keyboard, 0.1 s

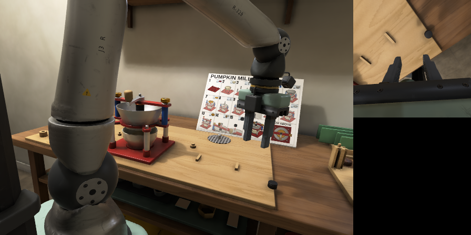R 209 176 476, 0 100 0, 54 0 -84, 42. Base. Camera 1117, 1 26 97, 100 -5 0

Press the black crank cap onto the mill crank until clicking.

> d13 f14 s7 e2
